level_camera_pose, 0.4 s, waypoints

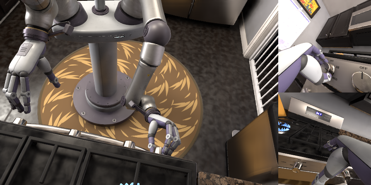R -234 520 324, 16 91 -39, -42 -30 -86, 106, tips 16 -12 136, 28 115 137, 6 116 138, -18 116 134. L 125 653 217, -17 0 -99, -71 69 12, 33, tips 16 -25 137, 25 -74 139, 5 -74 138, -13 -67 134. Camera 1497, 7 83 56, 100 -9 0
R442630331516591461458470414106t500500500i500500500m500500500r500500500 L531663304483500401429569512033t500500500i500500500m500500500r500500500

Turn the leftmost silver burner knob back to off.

L531663304483500401413547515018t503469490i498521493m500509497
